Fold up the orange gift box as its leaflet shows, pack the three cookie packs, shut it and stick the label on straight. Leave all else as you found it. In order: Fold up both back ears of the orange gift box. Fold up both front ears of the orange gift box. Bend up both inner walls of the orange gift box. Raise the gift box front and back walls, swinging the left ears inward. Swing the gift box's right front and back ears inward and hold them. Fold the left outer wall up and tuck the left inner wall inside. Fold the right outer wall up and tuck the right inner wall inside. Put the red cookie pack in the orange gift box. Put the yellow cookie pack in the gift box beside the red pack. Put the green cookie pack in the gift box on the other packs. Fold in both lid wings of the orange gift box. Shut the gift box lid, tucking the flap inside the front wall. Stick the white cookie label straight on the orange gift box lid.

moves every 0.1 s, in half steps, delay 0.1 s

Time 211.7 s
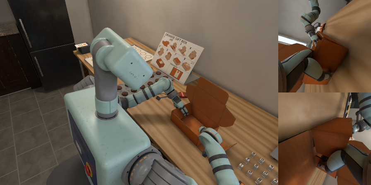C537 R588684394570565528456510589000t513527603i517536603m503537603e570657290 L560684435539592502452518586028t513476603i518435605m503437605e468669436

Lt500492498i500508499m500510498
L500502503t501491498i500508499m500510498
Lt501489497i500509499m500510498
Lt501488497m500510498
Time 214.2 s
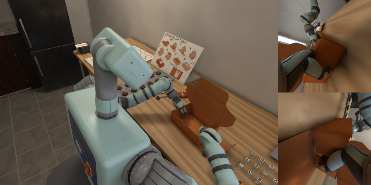C537 R588684395571565527456511589000t513527603i517536603m503536603e570657290 L560684436538592503452517586010t513469602i517447604m505447606e468668437

L502506497t505478489i500510496m499512494
L502510497t505479490i500509497
L504514498500502500500t505480491m501511495
L504520498i500508497m501510495
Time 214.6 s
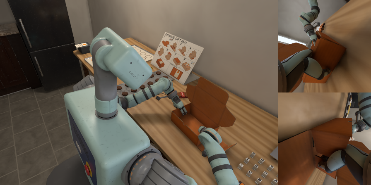C537 R588684395571565527456511589000t513527603i517536603m503536603e570657290 L560685436538592503452517586009t512469602i517447604m503447605e468668437

L503524500t503481491i500510496m501509496
L504528501t503481492
L504532501498502499500i500508497
L504536501t504482493
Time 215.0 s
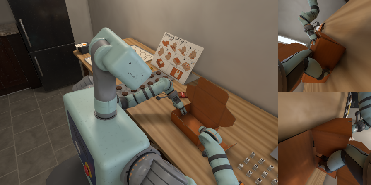C537 R588684394571565527456510589000t513527603i517536603m503536603e570657291 L560685436538593503452516586006t512468602i518450603m504450604e469668437

L506538499500504497500
L507538498t504484493
hold
hold
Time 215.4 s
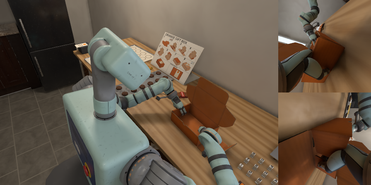C537 R588684394571565527456510589000t513527603i517536603m503536603e570657291 L559686436538593502453517587004t511467601i518451603m504450604e469668437

Rt503523491i498486492m502495497 L508532499t505481491i499507497m500507497
R501510498t501508498i499495498m501498499 L508528499t505478490i499509496m500508496
Rt500499500i500501500m500501500 L507524498t505478489
R504508498505500494500t500499500m500502500 L507520498
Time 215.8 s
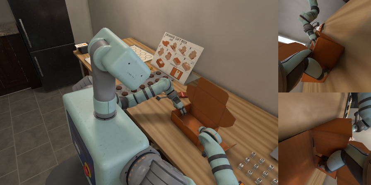C537 R588684394571565527456511589000t513526603i517537604m503536603e570657290 L560686436537593502453517587004t511467601i517451603m504450604e469668437

R502508497t500499500i500502501m499502500 Lt505478489i500510496
R501500496t500499499i500503501m499503500
R492466491t500496499i500509501m499508500
R483428486t500490500i501523500m499514501 L507520498501502498500
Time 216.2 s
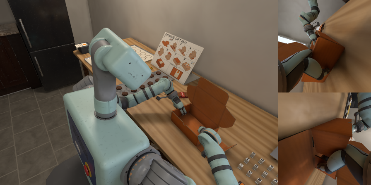C537 R588684394571565528456510589002t513523604i517538604m502539603e569657290 L560686436538593502453517587004t511467601i517451603m504450604e469668437

R484424485501500506500t500486501i500522501m500519502
R493440487499498517500t500484501i500520501m500521502
R502462488497496526500t500483501i500520501m501519502
R507478488497498533500t500483500i500520500m501521501
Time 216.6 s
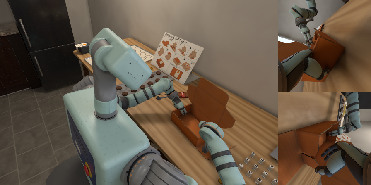C537 R584670391568568529455508589036t513510604i517560605m502558605e574651288 L560686436538593501454517587004t511466601i517451603m504450604e469668437

R510486487494498536500t500485499i500520500m501521500
R512486489494496536500t500490498i500517498m501520499
R512486489496496538500t500495499
R512486489496498538500
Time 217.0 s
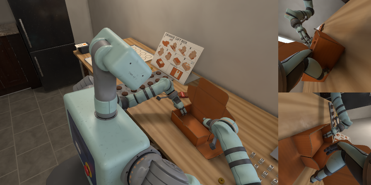C537 R585667388548584527452498588080t513491604i517585605m503583606e578643286 L560686436538593501454517587004t511466601i517451603m504450604e469668437

R512486489494498536500
R512488489494496536500
R512488489494496536500
R512488489495498535500
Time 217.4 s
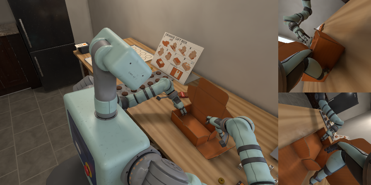C537 R586664385522594525452488587080t512489603i517586605m503590605e580637285 L560686436538593501454517587004t511466601i517451603m504450604e469668437

R511488486497498536500
R515492478497496536500
R522498459506496531500
R529504441519498525500
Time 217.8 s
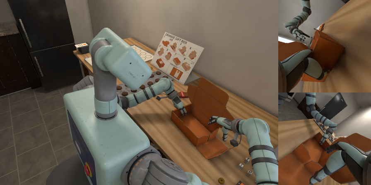C537 R588662382496597523455477586080t512489603i517586605m503590605e581636285 L560686436538593501454517587004t511466601i517451603m504450604e469668437

R531514432527500521500
R527526440530500516500
R519542464530500516500
R506554489530500516500
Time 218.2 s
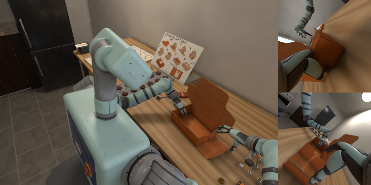C537 R593664369481589541459455579080t512489603i517586605m503590605e575643274 L560686436538593502454517587004t511467601i517451603m504450604e469668437

R494552513523500513500
R489544530515500510500
R488542534514500508500
R488538531512500507500
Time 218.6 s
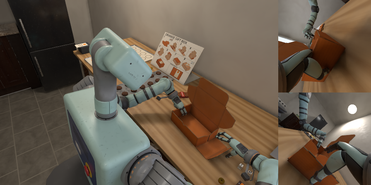C537 R592675371472578556464437569080t512489603i517586605m503590605e568655277 L560686436538593501454517587004t511466601i517451603m504450604e469668437

R492522519508500503500
hold
R500500503
hold
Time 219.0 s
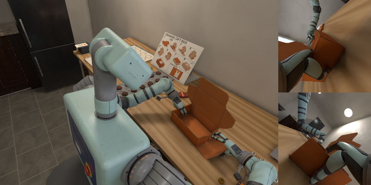C537 R590680375470573561466432565080t512490603i517586605m503590605e565660282 L560686436538593501454517587004t511466601i517451603m504450604e469668437

R500500503500502500500
R493502502502506501500
R488502503503508502500t501500500
R490498503
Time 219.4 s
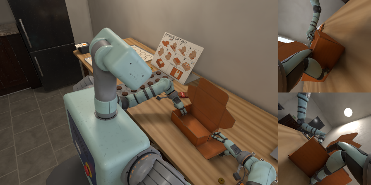C537 R590680375471573562468431565080t511489603i517586605m503590605e565661281 L560686436538593501454517587004t511466601i517451603m504450604e469668437

R496492505
R497478508t504502501
R496464512
R492458517t504504502
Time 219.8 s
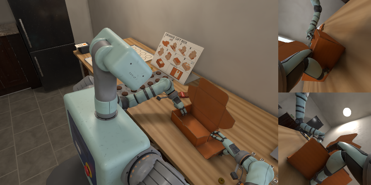C537 R588677376472572563469431565080t511486602i517586605m503590605e564661279 L560686436538593501454517587004t511466601i517451603m504450604e469668437

R489454524t504506502
R485456532t503507503
R485464529t503509503
R499500502t503510504
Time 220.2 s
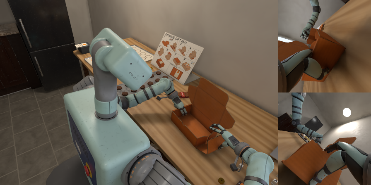C537 R586668380472572563469431566080t513484601i517586605m503590605e567658280 L560686436538593501454517587004t511466601i517451603m504450604e469668437

R517536472t503511504
R521558463
R517564472t503507502
R504546495
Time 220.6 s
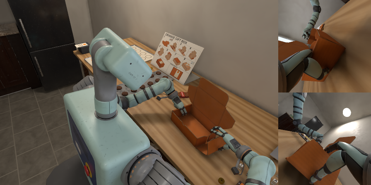C537 R588673376472572563469431565080t513492604i517587605m503590605e565660279 L560686436538593501454517587003t511466601i517451603m504450604e469668437

R494522513
R491508518t502503501
R493498515
R495490509503500502500
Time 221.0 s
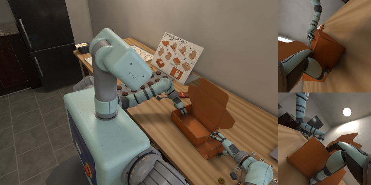C537 R588679376472572563469431566080t513488603i517587605m503590605e563662280 L560686436538593501454517587004t511466601i517451603m504450604e469668437

R497482508506500505500t502509503
R495474509t502511503
R493468515505500504500t502512504
R491466521506500502500t502513504
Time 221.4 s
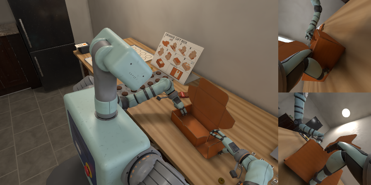C537 R588676377471571564470429564080t513485602i517587605m503590605e564662280 L560686436538593501454517587004t511466601i517451603m504450604e469668437

R487466526506500502500t502514504e505496507
R485470532506500505500t502515505e505498509
R483474535506500505500t502516505
R480480538508500503500t503517505
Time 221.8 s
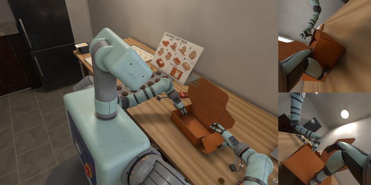C537 R586668380471569566471428563080t513485601i517587605m503590605e566660281 L560686436538593502454517587004t511466601i517451603m504450604e469668437

R481486541509500505500t503520506
R479494542t503522507
R479502542508500506500t503524507
R481512541t504526507
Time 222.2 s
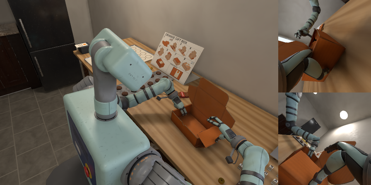C537 R583662386471568567471427562080t512482600i517588605m503590605e567659284 L560686436538593502454517587004t511466601i517451603m504450604e470668437

R483520538511498506500t504525506
R489528530t505514502
Rt504496500
Rt504492500
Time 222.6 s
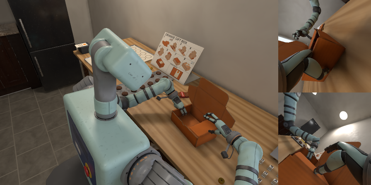C537 R581662391469566568472425560066t513510607i517588605m503590605e567660287 L560686436538593501454517587004t511466601i517451603m504450604e470668437

Rt504488499
Rt504484498
Rt504480496
Rt504477495
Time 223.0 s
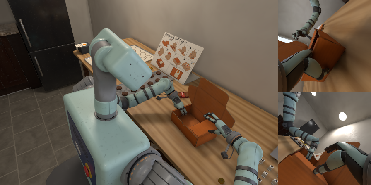C537 R581662391469565569472424559067t513509607i517588605m503590605e566661288 L560686436538593501454517587004t511466601i517451603m504450604e470668437

Rt504474494
Rt504472492
Rt504470491
Rt504467489
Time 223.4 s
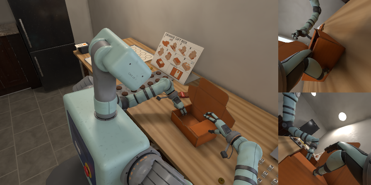C537 R580661391469565570472424559070t513506607i517588605m503590605e566661288 L560686436538593501454517587004t511466601i517451603m504450604e470668437

Rt505466487
Rt505464486
Rt505462484
Rt506461482
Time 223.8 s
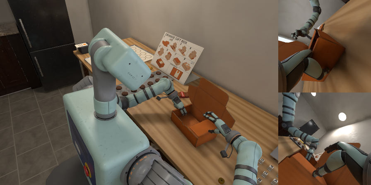C537 R580661392469565570472424558073t512503606i517588605m503590605e566661288 L560686436538593501454518587003t511466601i517451603m504450604e470668437

R500530503t502484496i500496501m500495501
R498552499505504504500t501494498i500495501m500494501
R498568496t501494498i500496500m500494500
R499566502500502503500t502487497m500495500
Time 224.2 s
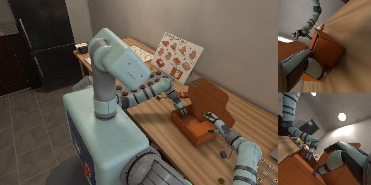C537 R580662391470564571473423558061t511511607i517583606m503586605e565662287 L560686436538593501454517587004t511466601i517451603m504450604e470668437

R502548504499502502500t502481497i501502499m500496500
R503546500496500499500t501480499i501503498m500495500
R504546501493500499500t501482501i500508498m500495500
R505546504490500497500t501483503i500508498m500495500
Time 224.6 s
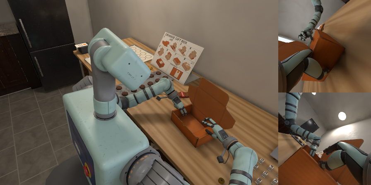C537 R579669390471565570473424559032t512535602i518579607m503580605e563665287 L560686436538593501454517587003t511466601i517450603m504449605e470668437

R502546507488500496500t500485504m500495500
R502544507488500496500t500486506m500495500
R502542504491500493500t499485508m500495500
R499540507492500488500t499483510m500495500
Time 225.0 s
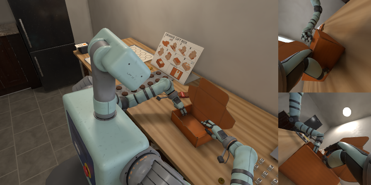C537 R580672390474572564470431566018t514550595i518587605m503574605e564663286 L560686436538593501454517587003t511466601i517450603m504449605e470668437

R500538510490500487500t499481511m500495500
R500538513488500486500t499482511m500495500 L503520502
R499538514490500484500t499481510m500495500
R500538513490502484500m500495500
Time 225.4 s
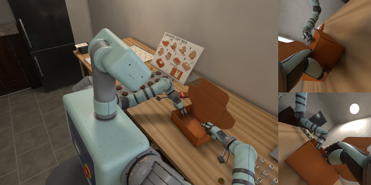C537 R580674389482579559464439570007t513557595i518587605m503568605e566660285 L560686436538593502454517587004t511466601i517451603m504449605e470668437

R501536508490502484500m500495500
R503536505490502484500m500495500e504492498
R506536505488502483500m500495500e505492497
R508538503488502483500m500495500e503496500
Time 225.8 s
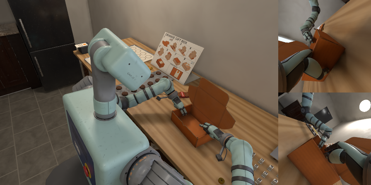C537 R580676390493584554458449575001t512561593i518587605m503562605e569657284 L560686436538593501454517587003t511466601i517450603m504449605e470668437

R508540503488502486500m500494500
R508542503488504486500m500494500
R510544503488504483500m500493499
R512548502488504483500m500492499
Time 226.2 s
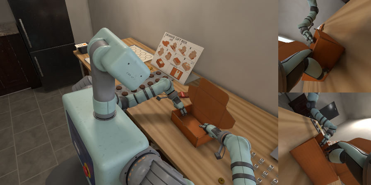C537 R581676390505588547455460579000t511563591i518587605m503559606e571653283 L560686436538593501454518587003t510466601i517450603m504449605e470668437

R512550502488506483500m501492499
R508504503499500502500t501463515i500486503m501499499 L508504503499500502500
Rt502449513i500472501
Rt502447509 Lt506477489i500515494m500514495
